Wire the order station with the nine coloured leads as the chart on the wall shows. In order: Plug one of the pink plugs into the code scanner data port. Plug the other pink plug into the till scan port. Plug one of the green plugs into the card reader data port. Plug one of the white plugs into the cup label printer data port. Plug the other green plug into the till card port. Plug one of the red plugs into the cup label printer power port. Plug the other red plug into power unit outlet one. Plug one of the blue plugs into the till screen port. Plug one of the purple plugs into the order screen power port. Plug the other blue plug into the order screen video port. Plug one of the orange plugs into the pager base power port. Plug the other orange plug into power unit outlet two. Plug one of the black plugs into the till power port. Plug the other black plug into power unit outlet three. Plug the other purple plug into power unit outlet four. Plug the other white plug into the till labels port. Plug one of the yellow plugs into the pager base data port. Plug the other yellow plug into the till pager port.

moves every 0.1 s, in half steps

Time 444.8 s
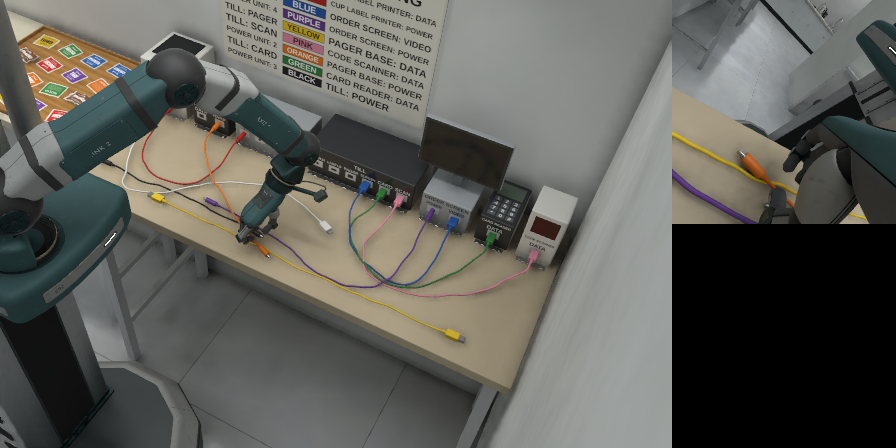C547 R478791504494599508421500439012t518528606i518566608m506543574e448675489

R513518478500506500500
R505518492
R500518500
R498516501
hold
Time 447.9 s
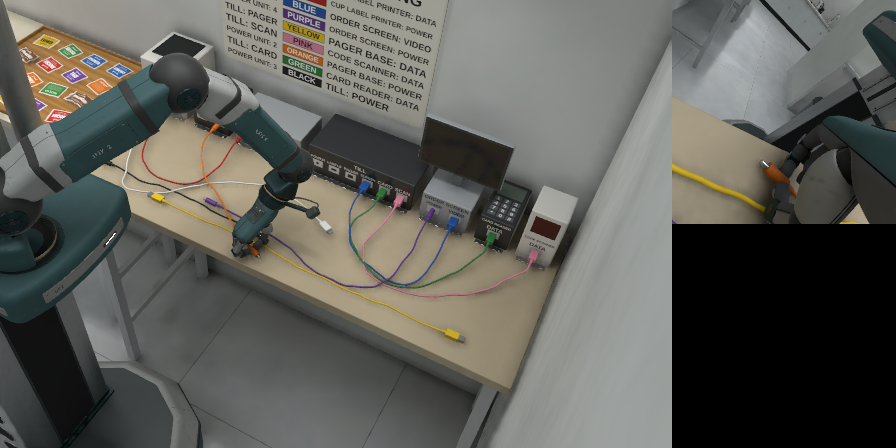C547 R474797500494599508420500440000t517535605i519556608m507543569e449676489

Rt500503499i500495498m500501499
Rt501510496i501490495
Rt502516492i503484490m500501498
Rt503520489i504481487m500500497
hold
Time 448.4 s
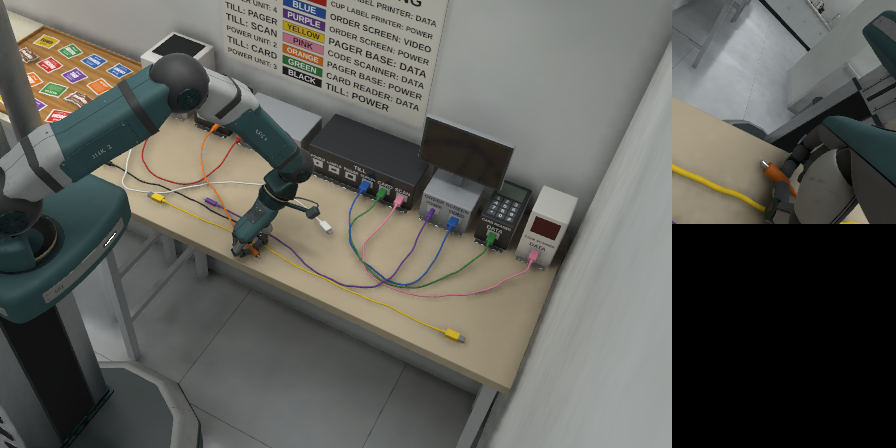C547 R474797500494599508420500440000t518535605i519556608m507544567e449676489

Rm500500497
Rm500500497
R501502497
R501496497
R501488497
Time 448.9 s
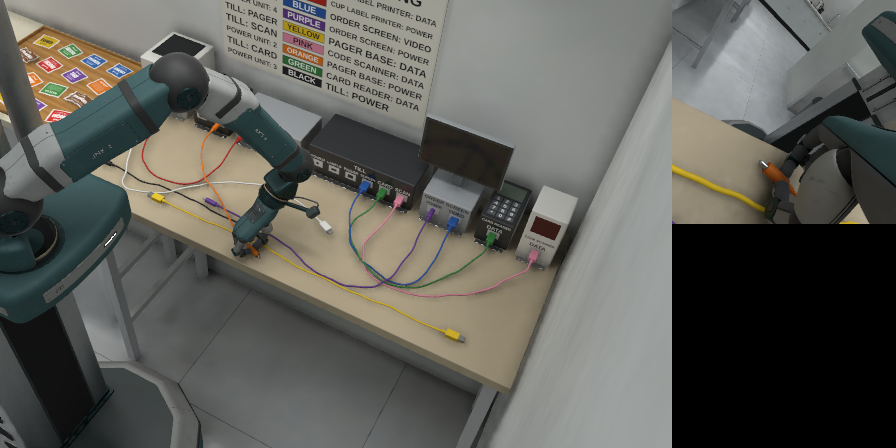C547 R474796500494599508420500440000t518536606i519556608m507544563e449676489

R501480497
R500472500
R500472500
R500482500
hold
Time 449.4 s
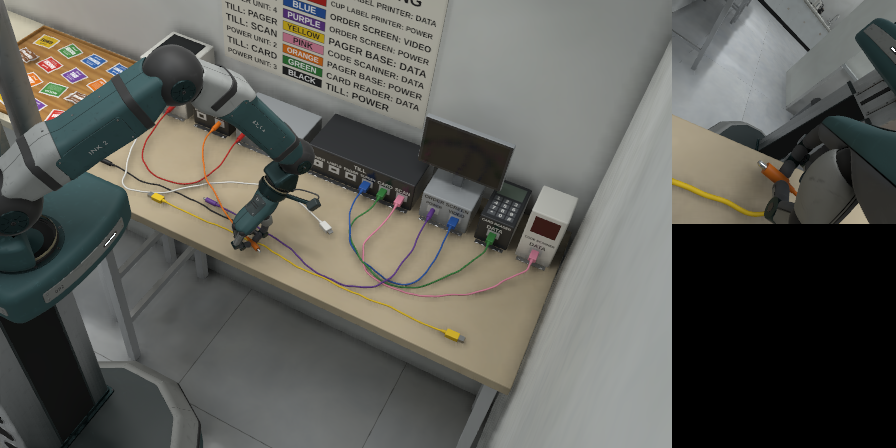C547 R474790500494599508420500440000t518536606i519556608m507544563e447671488

hold
hold
R499482503504496501500
R496460508508490499500
R495440515515480499500
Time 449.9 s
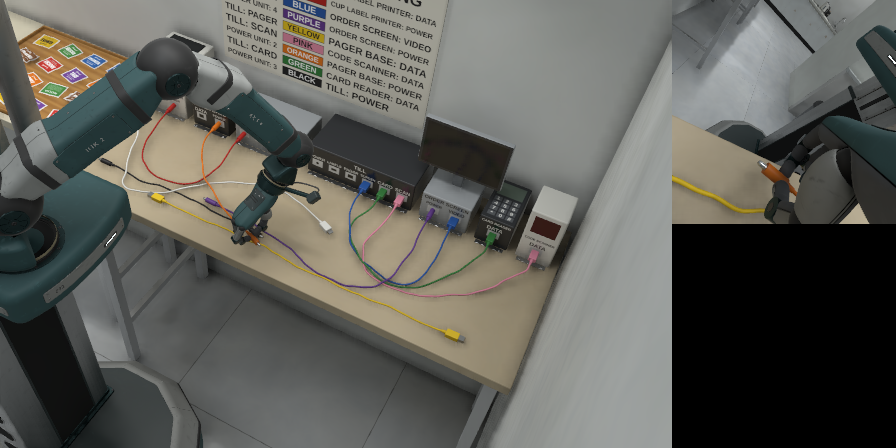C547 R474785501494599512423503436000t518536606i519556608m507544563e445668487

R492428520519472500500
R491416522523466500500
R490410525525462499500
R489414529526460497500
R489424534525458497500
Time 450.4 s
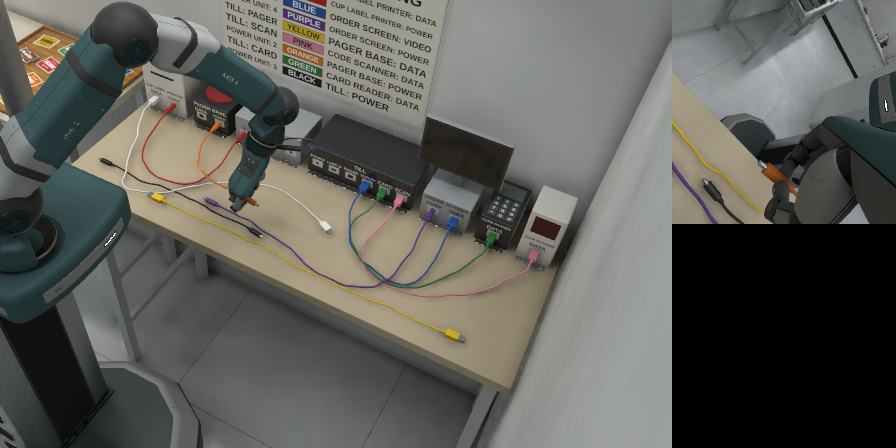C547 R471762510488594531449521417000t518536606i519556608m507544563e432650483

R487436541523456498500
R485448546521456499500
R482462551519456500500
R482474555518456498500
R481488560518456498500
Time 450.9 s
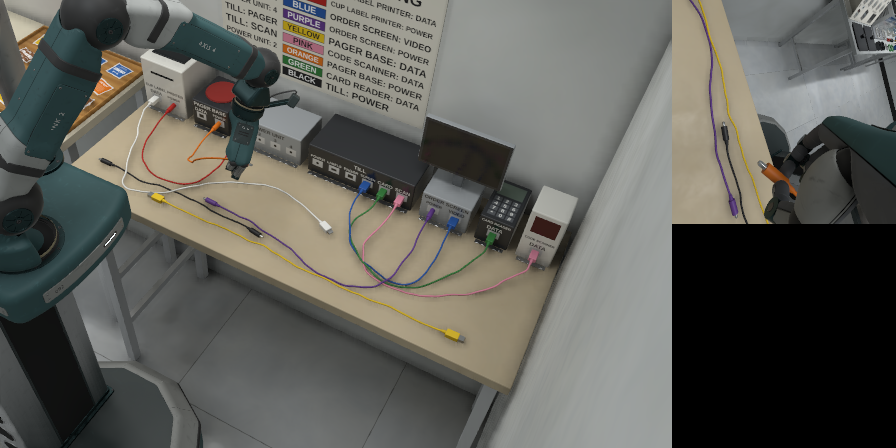C547 R465751524475588541487538409000t518536606i519556608m507544563e422643483

R482498562516454498500
R481510560516454498500
R482520557518454498500
R484534550518456496500
R487548545518456496500
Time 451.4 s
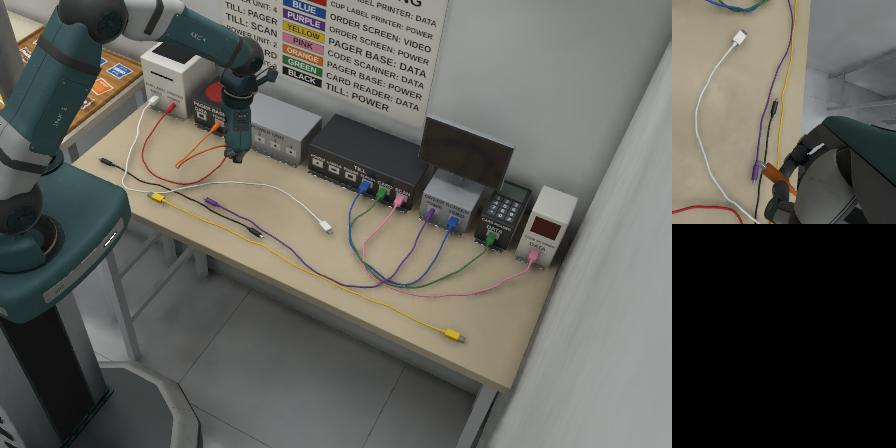C547 R460755539460583540522551417000t518536606i519556608m507544563e420645490

R489564540518454496500
R491576535518456496500
R493584534517456494500
R498588541517456494500
R510584556512462493500
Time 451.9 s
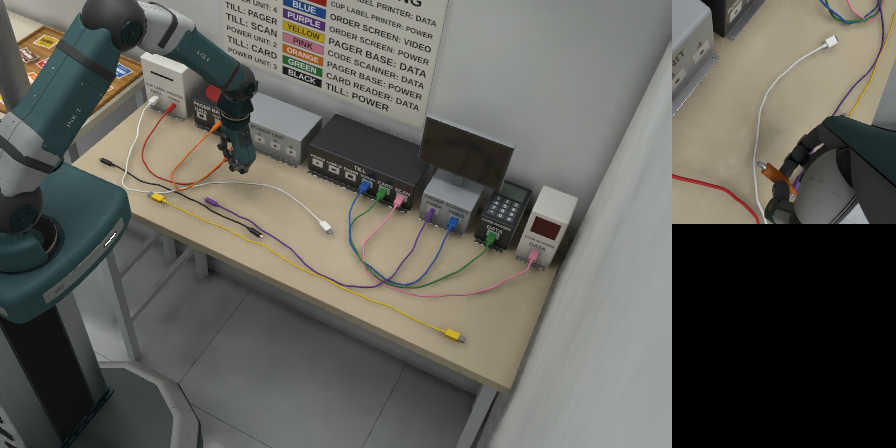C547 R457778552447579531558560445000t518536606i519556608m507544563e424655499

R523572568511468494500
R532550571507480495500
R533528569504492499500
R529514557502498499500
R525510544
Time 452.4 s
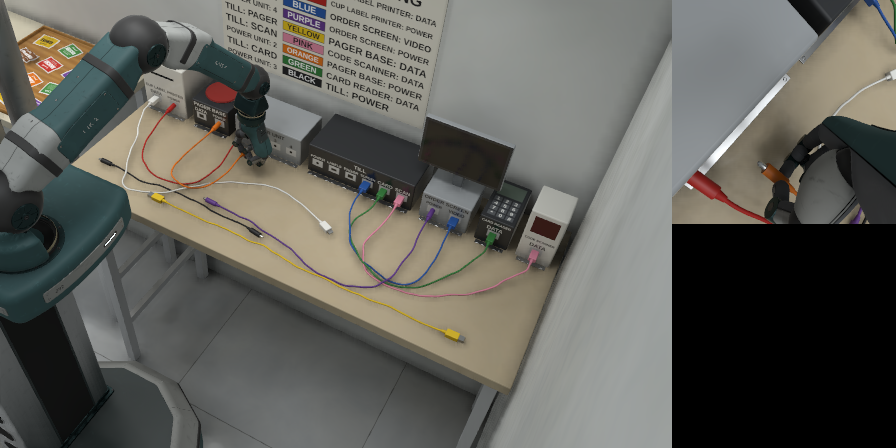C547 R464787568444579526566561455000t518536606i519556608m507544563e429673510

R515504524502500499500
hold
hold
hold
R504502505500502500500
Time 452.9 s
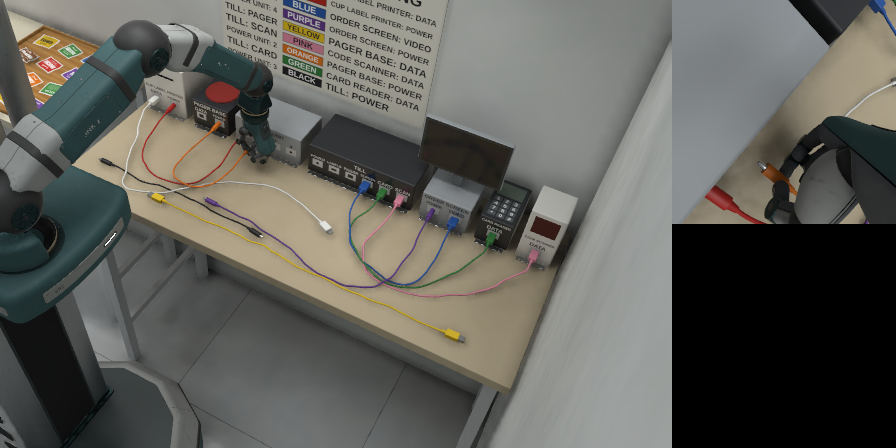C547 R466788571445579526566561456000t518536606i519556608m507544563e429676511

R509506512498502501500
R509508514497502503500
R509506514495502504500
R507502514
R507500514
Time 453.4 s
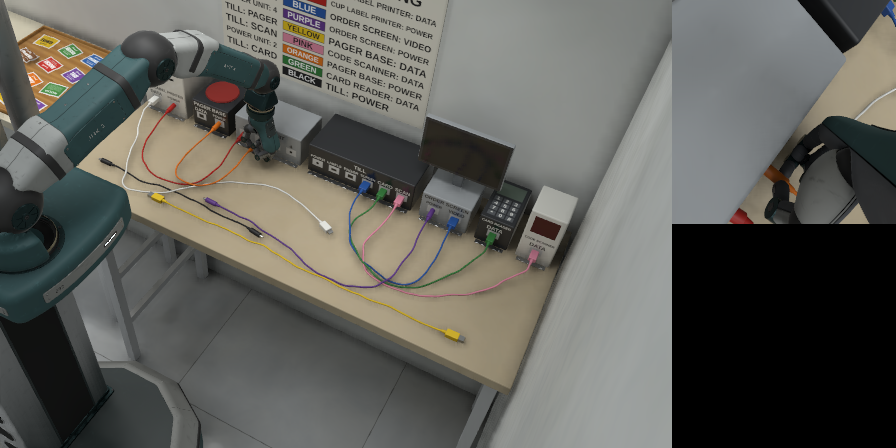C547 R468789574443579525564561453000t518536606i519556608m507544563e431682513

R506496511
R505494507
R502498506
R499502503
R498506501
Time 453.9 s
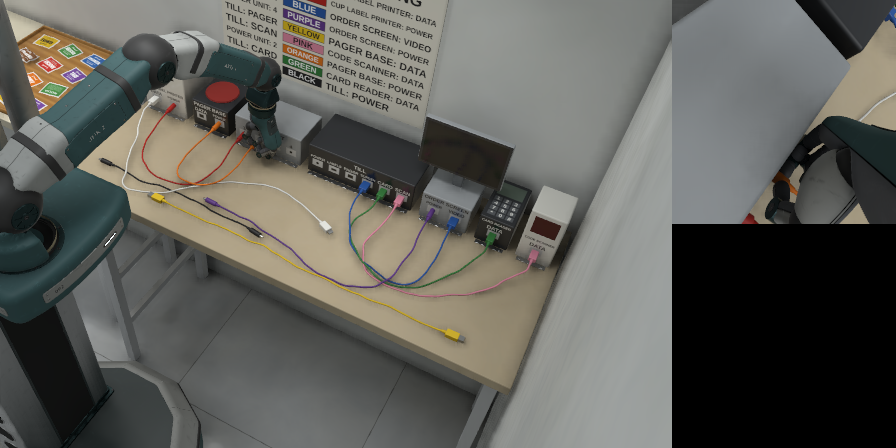C547 R469789576443579525564561453000t517536606i519556608m507544563e431684514

R500508500
R502506499
hold
R501498497
R501496497
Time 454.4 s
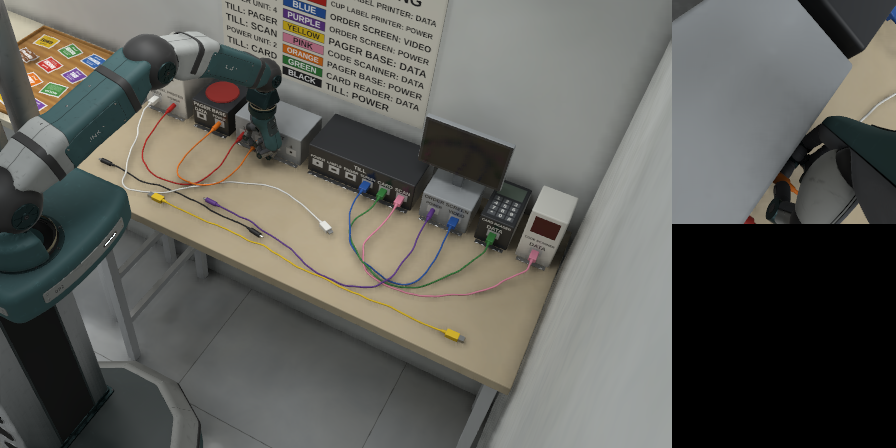C547 R470789576444579525564561453000t516536606i519556608m507544563e431684514

R502494499
R500496500
hold
R501502502
R501504504
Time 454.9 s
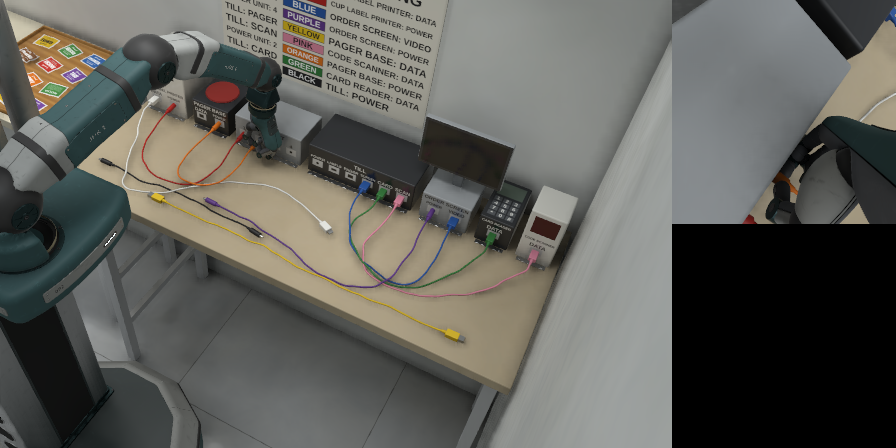C547 R470789576443579525564561453000t517536606i519556608m507544563e431684514

R502502506
hold
hold
hold
R503496503
R503494503
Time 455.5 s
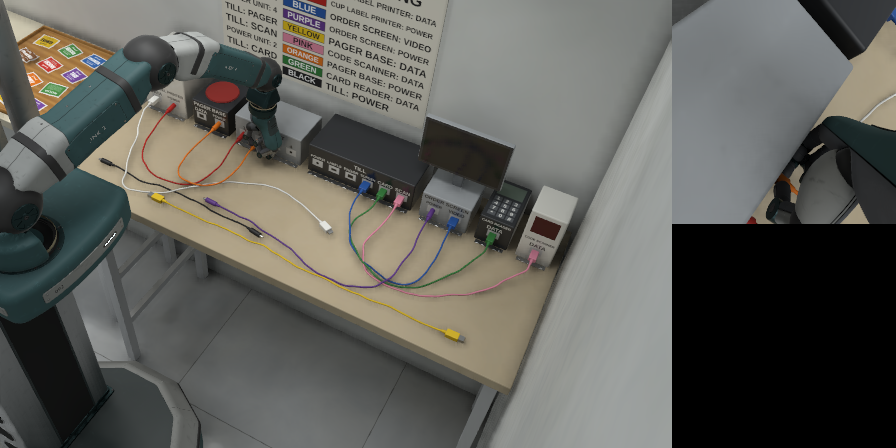C547 R470789577443579525564561453000t516536606i519556609m507544563e431685514

hold
R505496507
R505498509
R505498509
hold
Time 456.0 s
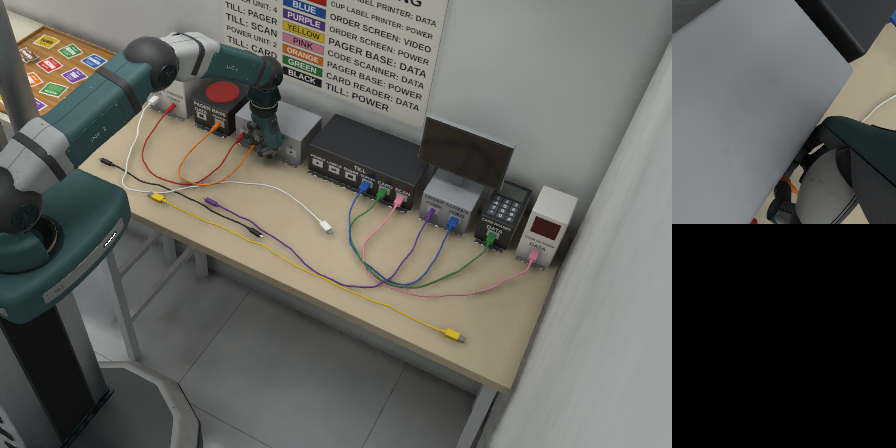C547 R470789577443579525564561453000t516536606i519556608m507544563e431686515

hold
hold
R504498511t506518489i504481485m500501499
R507498514
R508496516502498499500
R508496516
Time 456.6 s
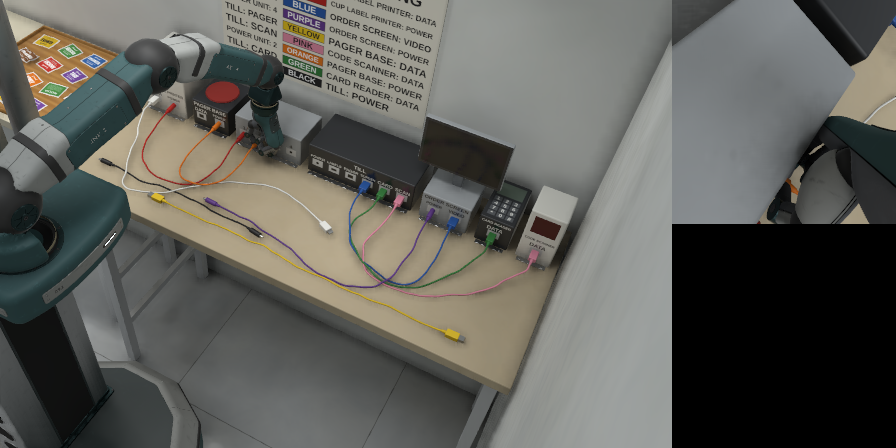C547 R471789578443579525564561453000t516536606i519556608m507545562e431687515

hold
R506496511
hold
hold
R501502502500500500500
hold
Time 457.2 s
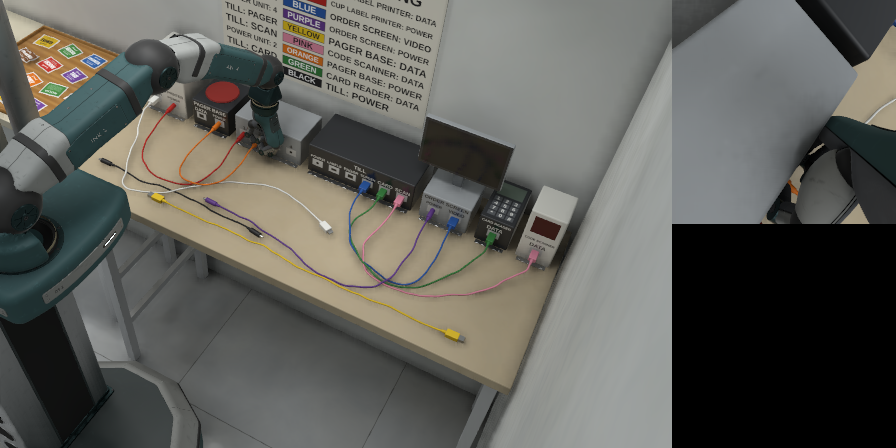C547 R471789579444579525564561453000t516536606i519556608m507545562e431687515

hold
hold
R500500500500500500500
hold
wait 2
R500500500500500500500
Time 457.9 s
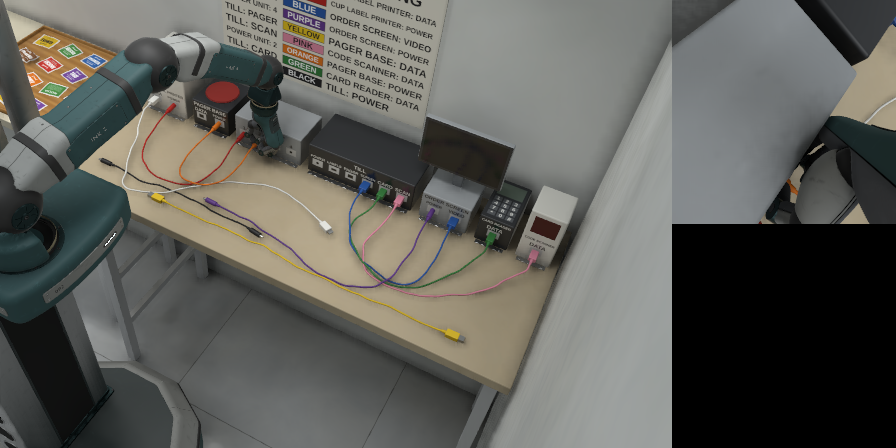C547 R471789578444579525564561453000t516536606i519556608m507545562e431686515

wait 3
Rt505515492i504484489
Rt502506497i501493496
Rt500499500i500501500
Rt500497501i500503500
Rt500495501i500505500
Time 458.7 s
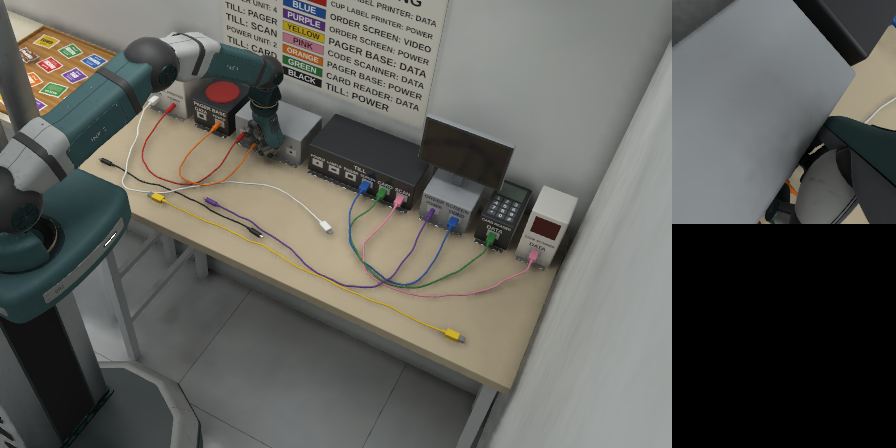C547 R471789578444579525564561453002t516534606i518557609m507545562e431686515

Rt500492499i499511499m500499505
Rt501491500i499509499m500499506
Rt501497500i499505499m500500506
Rm500500506
Rm500500505
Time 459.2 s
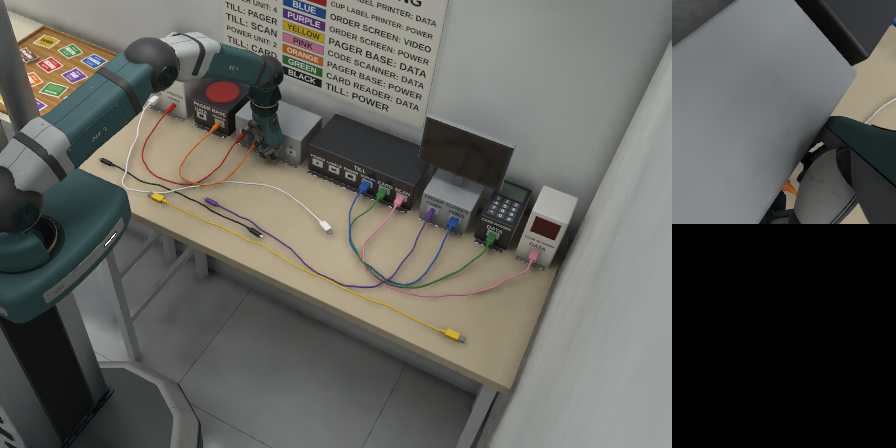C547 R471789578444579525564561453015t517526606i517567608m507544568e431686515

Rm500499505
hold
hold
R509484501
R516470498504502499500
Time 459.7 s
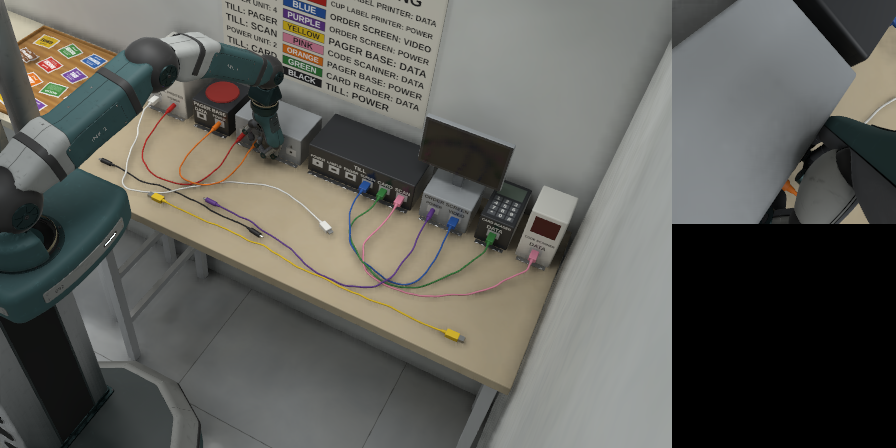C547 R471788579444579525564561453013t517527606i517567608m507543574e431686515

R508462482507502495500
R493460462510502492500
R477468449513504489500
R466478442513502489500
R464486447511500490500
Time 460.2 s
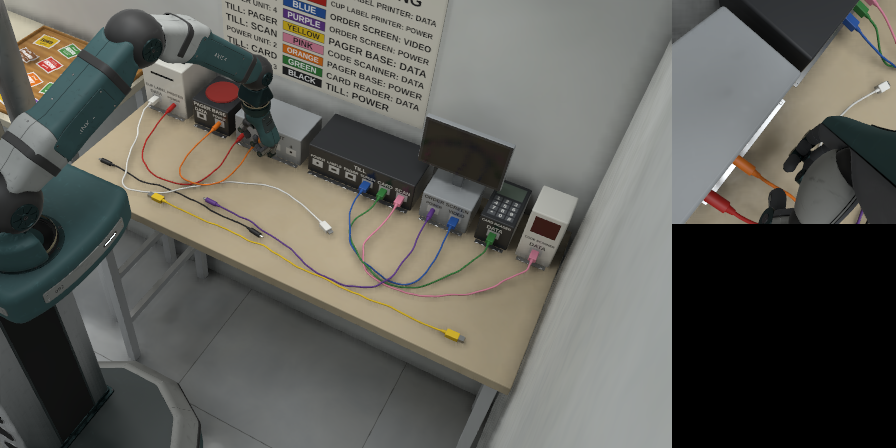C547 R469779569451580534568560458013t517527606i517567608m507543574e427666506

R470490458510500492500
R482496475
hold
R500500500
hold
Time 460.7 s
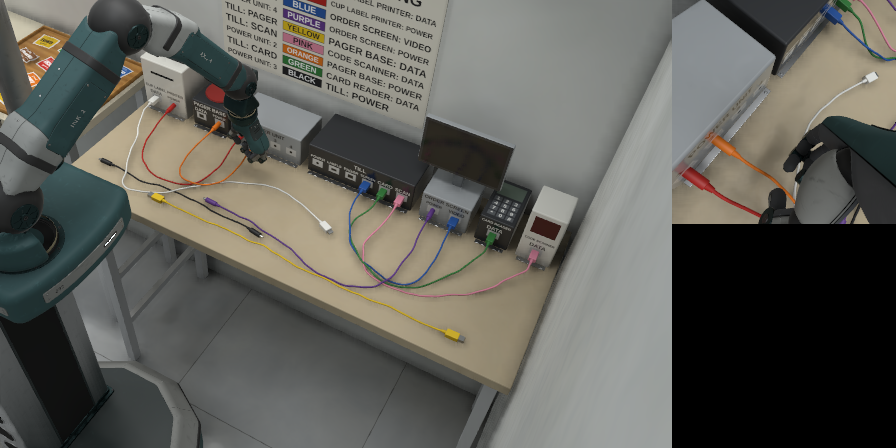C547 R465778563454580538570559460013t517527606i517567608m507543574e425659503

B501500500
B510500500
B525500500
B538500500
B541500499
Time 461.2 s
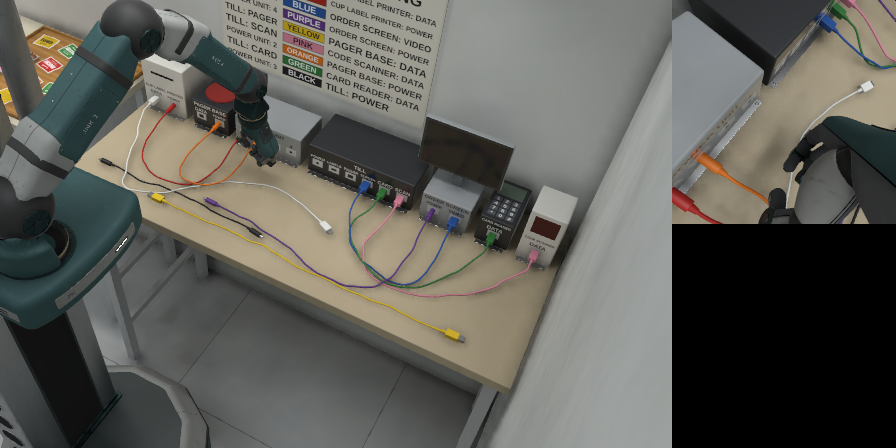C547 R473778559454580538570559460013t517527606i517567608m507543574e433659498

B534500499
B519500499
hold
hold
hold
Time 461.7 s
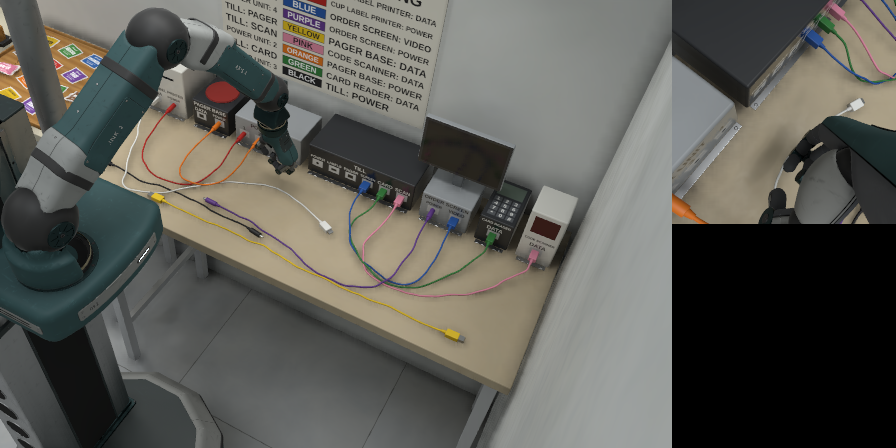C547 R481778555454580538570559460013t517527606i517567608m507543574e441659494

hold
hold
hold
hold
hold
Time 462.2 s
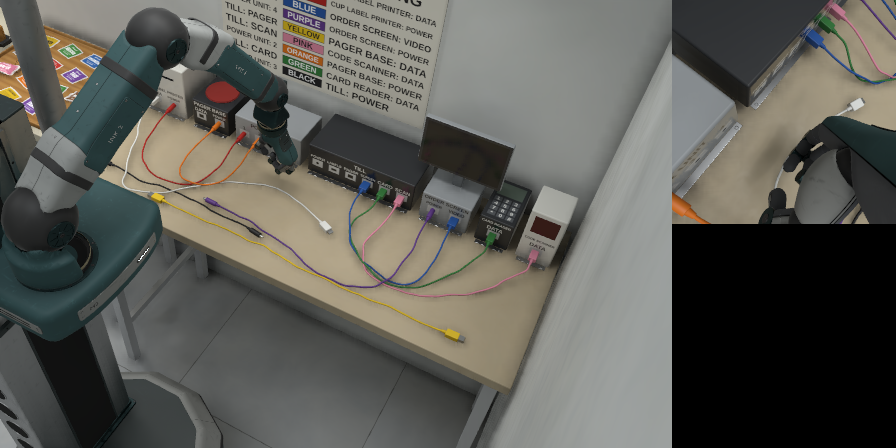C547 R481778555454580538570559460013t517527606i517567608m507543574e441659494

R495500485494518506500
R487502469488538513500
R484506461484550514500
R482508457480554516500
R480510456478554514500
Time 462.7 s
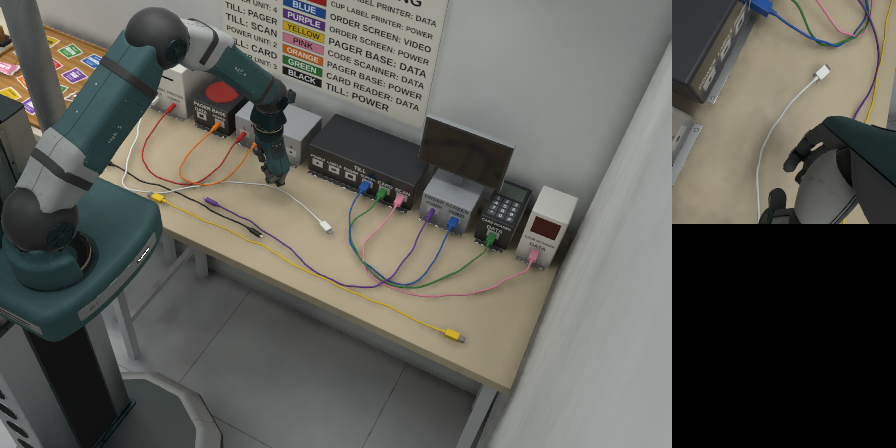C547 R478779547460581544546559433013t517527606i517567608m507543574e441658493

R479512454475552513500
R482512456474552510500
R482512456473552508500
R480512456470552506500
R480510456468550505500
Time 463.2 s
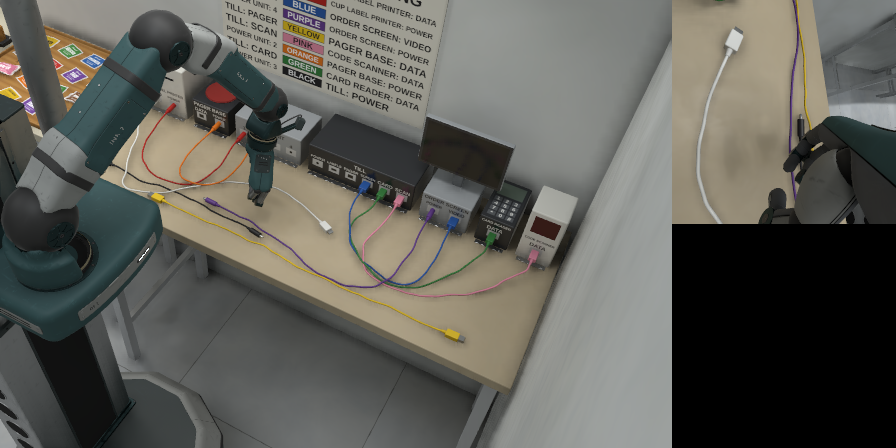C547 R474782536472587541505544410013t517527606i517567608m507543574e443660494

R481512458467550503500
R482512457467548501500
R481512458464548500500
R481514458463546498500
R485518465464540496500
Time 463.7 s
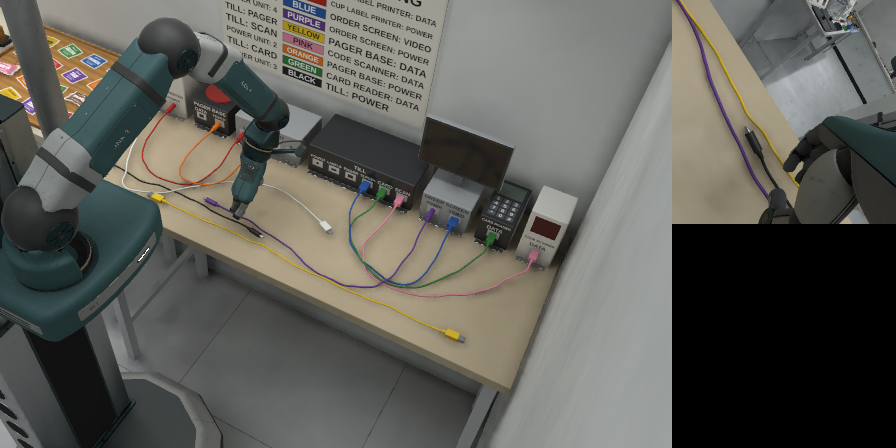C547 R470786523486597521462514409013t517527606i517567608m507543574e445665496

R488522472471534496500
R492514484482520498500
hold
R500500500500500500500
hold
